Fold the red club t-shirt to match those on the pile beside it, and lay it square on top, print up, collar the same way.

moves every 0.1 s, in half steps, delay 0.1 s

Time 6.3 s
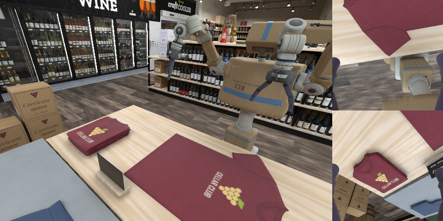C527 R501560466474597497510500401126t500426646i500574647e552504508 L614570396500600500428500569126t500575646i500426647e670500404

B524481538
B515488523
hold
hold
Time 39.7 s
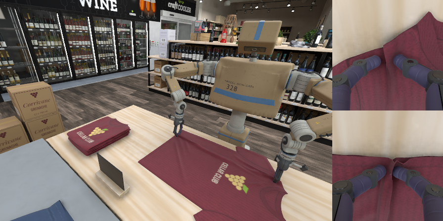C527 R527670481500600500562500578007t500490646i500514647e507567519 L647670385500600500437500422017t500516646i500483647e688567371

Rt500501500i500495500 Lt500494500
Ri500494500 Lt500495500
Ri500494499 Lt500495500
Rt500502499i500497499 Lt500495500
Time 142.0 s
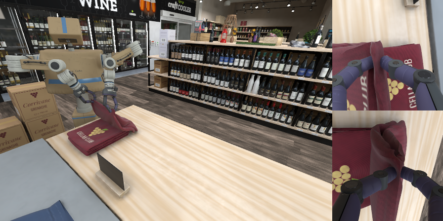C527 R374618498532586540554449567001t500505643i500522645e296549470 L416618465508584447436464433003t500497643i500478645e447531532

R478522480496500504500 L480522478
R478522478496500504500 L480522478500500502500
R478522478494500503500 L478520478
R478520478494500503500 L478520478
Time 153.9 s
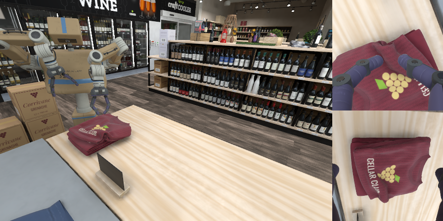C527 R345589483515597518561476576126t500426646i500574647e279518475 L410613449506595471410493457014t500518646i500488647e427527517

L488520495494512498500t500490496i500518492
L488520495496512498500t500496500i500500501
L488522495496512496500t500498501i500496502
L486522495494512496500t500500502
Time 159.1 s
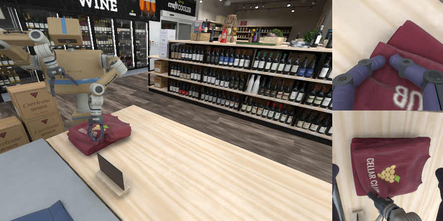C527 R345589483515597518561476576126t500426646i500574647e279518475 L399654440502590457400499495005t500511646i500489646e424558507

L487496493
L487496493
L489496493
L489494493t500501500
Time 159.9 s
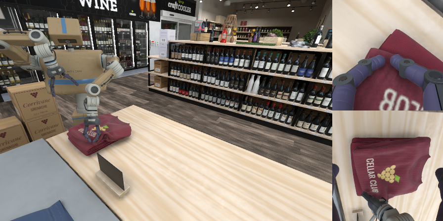C527 R345589483515597518561476576126t500426646i500574647e279518475 L394653436502590457400499495006t500512646i500489647e419559505

L490496495i500500499
L489496493
L489496493
L489498493
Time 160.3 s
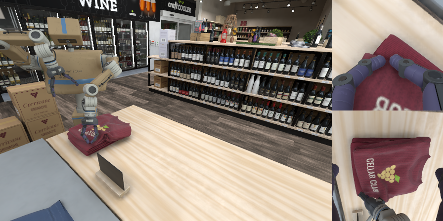C527 R345589483515597518561476576126t500426646i500574647e279518475 L392653434502590457400499495005t500511646i500489646e415560504

L490496495
L490496495
L489496493
L489496493
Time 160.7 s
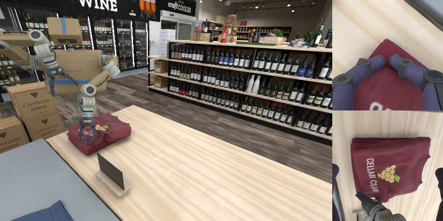C527 R345589483515597518561476576126t500426646i500574647e279518475 L390653432502590457400499495005t500511646i500489646e413561503

L490496495
hold
hold
hold
L500490504t500510500i500491500
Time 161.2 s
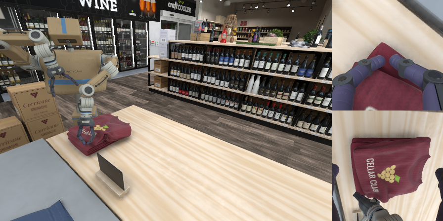C527 R345589483515597518561476576126t500426646i500574647e279518475 L388653431502590457400500495005t500511646i500489646e410561503

L500482504t500522500i500479500
L500478502t500530500i500469500
L500478502t500523500
L500480502
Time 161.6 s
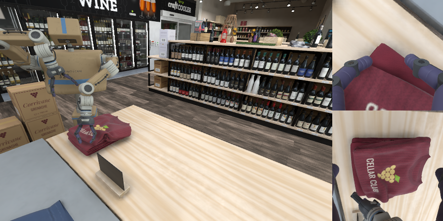C527 R345589483515597518561476576126t500426646i500574647e279518475 L388650431502590457400499495053t500536647i500466647e411559503

L500480504
L502482504i500498500
L504484504500498500500
L505488506
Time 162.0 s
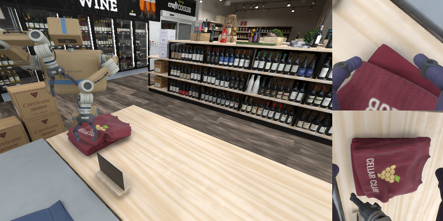C527 R345589483515597518561476576126t500426646i500574647e279518475 L389646431502590457400500494070t500543646i500457646e412557503

L509492509500498500500
L511494511500496500500
L511494511502496500500
L509494509502496500500
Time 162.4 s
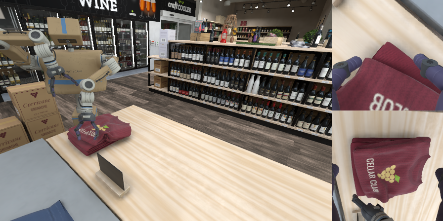C527 R345589483515597518561476576126t500426646i500574647e279518475 L391645433503590457400499492070t500544646i500457647e414555504

L509494509500496500500
L511494509500496500500
L511494509
L511492509502496500500
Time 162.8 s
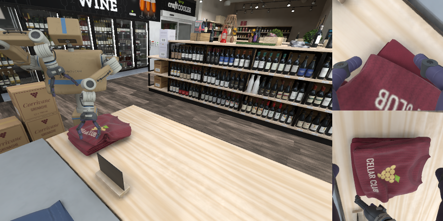C527 R345589483515597518561476576126t500426646i500574647e279518475 L394645434504590458401499489070t500544646i500457647e416555505

L509492509
L509494511500498500500
L511494511500496500500
L511494509
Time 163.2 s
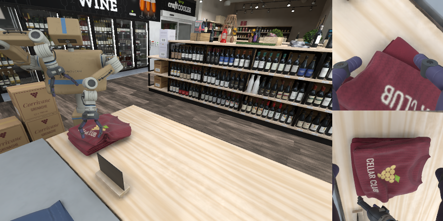C527 R345589483515597518561476576126t500426646i500574647e279518475 L396644435505591458401499487070t500544646i500457647e418554505

L509494509502496498500
L509494509
L509494507500498500500
L505496506500498500500
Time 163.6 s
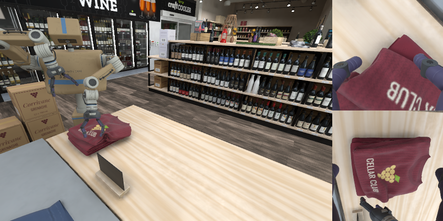C527 R345589483515597518561476576126t500426646i500574647e279518475 L398643437506591459401500485070t500544646i500457647e419553506

L502496504
hold
hold
L498498502
L498502502
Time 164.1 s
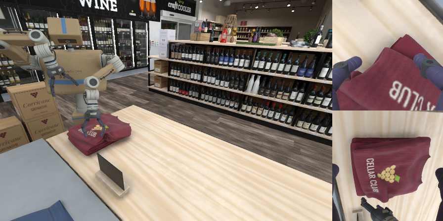C527 R345589483515597518561476576126t500426646i500574647e279518475 L399643437506591459401500484070t500544646i500457647e420553506

L498506502
L498508502
L498508502
L498508502
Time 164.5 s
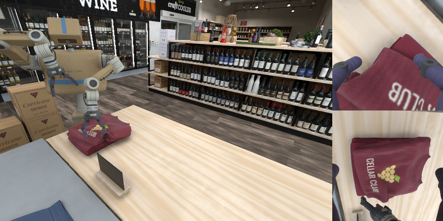C527 R345589483515597518561476576126t500426646i500574647e279518475 L398645437506591459401500484070t500544646i500457647e420554506

L496510504
L496508504
L496508502
L498508502
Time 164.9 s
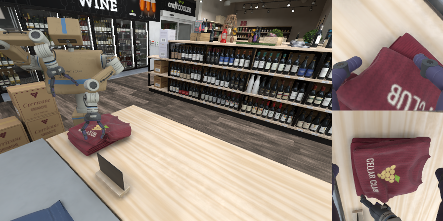C527 R345589483515597518561476576126t500426646i500574647e279518475 L398647437507591459401500484070t500544646i500457647e419556505

L498508502
L498508502
L496508502
L496508502502500500500
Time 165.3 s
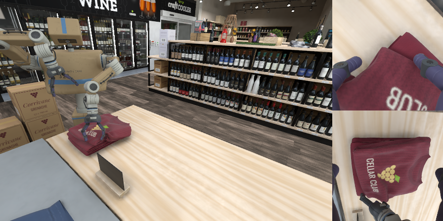C527 R345589483515597518561476576126t500426646i500574647e279518475 L398650436507591459401500484070t500544646i500457647e418557505

L498508502
L498508502
L498508502
L498508502
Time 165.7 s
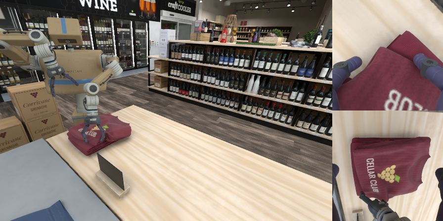C527 R345589483515597518561476576126t500426646i500574647e279518475 L397652436506592460401500484070t500544646i500457647e417559505

L498508502
L500508504
L500508504
L500508504
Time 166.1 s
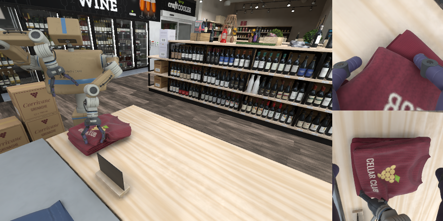C527 R345589483515597518561476576126t500426646i500574647e279518475 L397655436506592460401500484070t500544646i500457647e416561504

L498508502
L498508502
L500494504
hold
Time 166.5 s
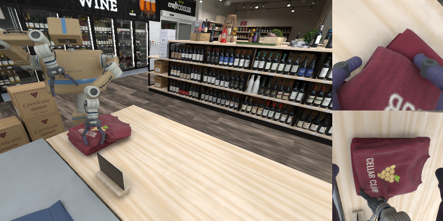C527 R345589483515597518561476576126t500426646i500574647e279518475 L397657436506592460401500484070t500544646i500457647e416562504

L500494502
hold
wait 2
Lt500495500i500505500
hold
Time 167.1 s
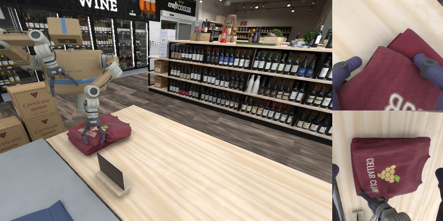C527 R345589483515597518561476576126t500426646i500574647e279518475 L397656436506592460401500484069t500543646i500458647e416562504

Li500505500
Lt500495500i500505500
Lt500495500i500505500
Lt500495500i500505500
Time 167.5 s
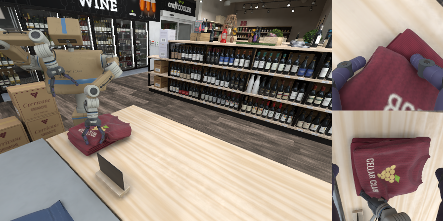C527 R345589483515597518561476576126t500426646i500574647e279518475 L397656436506592460401500484056t500537646i500464647e416562504

Lt500495500i500505500
Lt500495500i500505500
Lt500494500i500505500
Lt500494500i500505500
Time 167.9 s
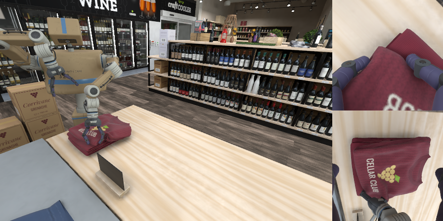C527 R345589483515597518561476576126t500426646i500574647e279518475 L397656436506592460401500484047t500532647i500469647e416562504

Lt500494500i500505500
Lt500494500i500505500
Lt500494500i500505500
Lt500494500i500505500
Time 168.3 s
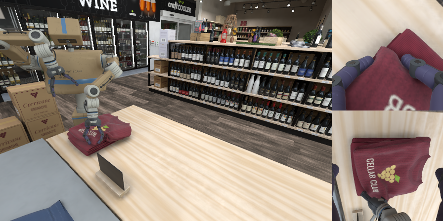C527 R345589483515597518561476576126t500426646i500574647e279518475 L397656436506592460401500484034t500526647i500474647e416562504

Lt500494500i500505500
Lt500494500i500505500
Lt500494500i500505500
Lt500493500i500505500
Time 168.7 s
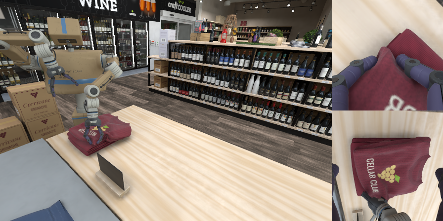C527 R345589483515597518561476576126t500426646i500574647e279518475 L397656436506592460401500484021t500518647i500480647e416562504

Lt500493500i500506500
Lt500493499i500506499
Lt500493499i500506499
Lt500493499i500506499
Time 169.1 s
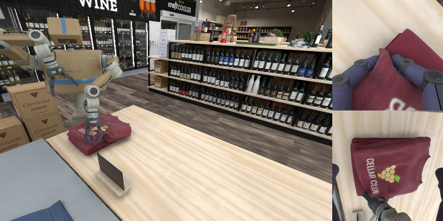C527 R345589483515597518561476576126t500426646i500574647e279518475 L397656436506592460401500484010t500511647i500485647e416562504

hold
Lt500494500i500505500
Lt500494500i500506500
Lt500493499i500507499
Lt500491496i500513495
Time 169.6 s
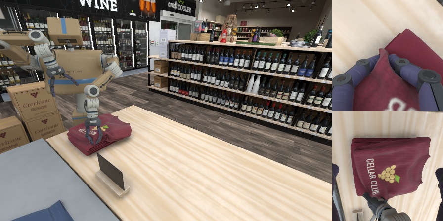C527 R345589483515597518561476576126t500426646i500574647e279518475 L397656436506592460401500484003t500506648i500486648e416562504

Lt500479488i500530484
Lt500470480i500542472
Lt500469479i500544469
hold
Li500544470
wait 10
L496494500
L494490498
L494486498t500471481i500541473
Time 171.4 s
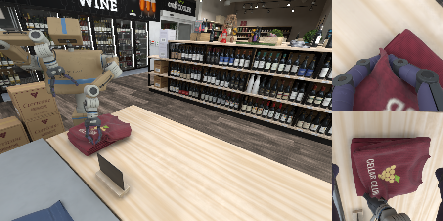C527 R345589483515597518561476576126t500426646i500574647e279518475 L396655436506592460401500484000t500504647i500488647e416561504

L494486498t500477486i500534481
L492490495t500483491i500526488
L490496495i500524489
L488498495
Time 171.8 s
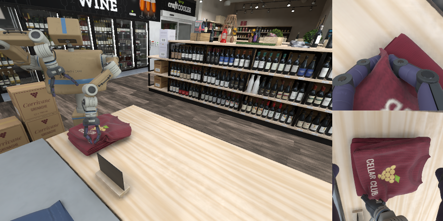C527 R345589483515597518561476576126t500426646i500574647e279518475 L395654434506592460401500484001t500505647i500487647e414561504

L489496493t500483491
L491496493
L489496493
L491498493
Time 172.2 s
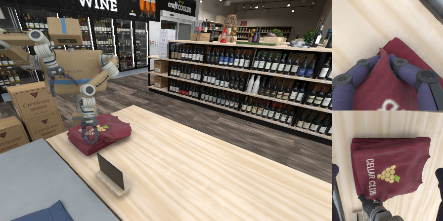C527 R345589483515597518561476576126t500426646i500574647e279518475 L393654433506592460401500484001t500505647i500487648e411562503

L489498493
L489496493498500500500
L491496493
L491496493
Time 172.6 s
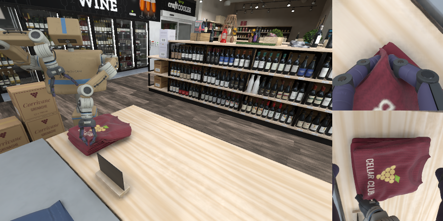C527 R345589483515597518561476576126t500426646i500574647e279518475 L391654430506591460401500484001t500505647i500487648e408563502

L491496493
hold
L496498502
hold
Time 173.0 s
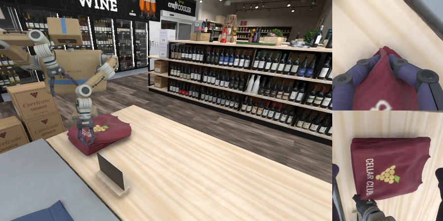C527 R345589483515597518561476576126t500426646i500574647e279518475 L390654429506591460401500484001t500505647i500487648e405563502

hold
hold
hold
L502496504
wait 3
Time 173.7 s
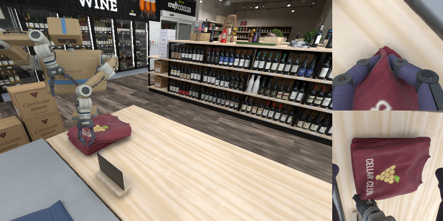C527 R345589483515597518561476576126t500426646i500574647e279518475 L390654429506591460401500484001t500505647i500487648e405564502

L500500504t500489494i500520491
L498502504t500511500i500498498
L498504502t500534501i500472500
L498504502t500538500i500462499
Lt500532499i500466500
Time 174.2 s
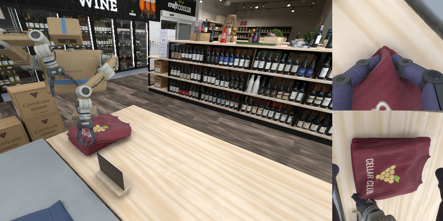C527 R345589483515597518561476576126t500426646i500574647e279518475 L389655429506591460401500484018t500517648i500483647e404564502

Lt500517498i500482499
hold
hold
hold
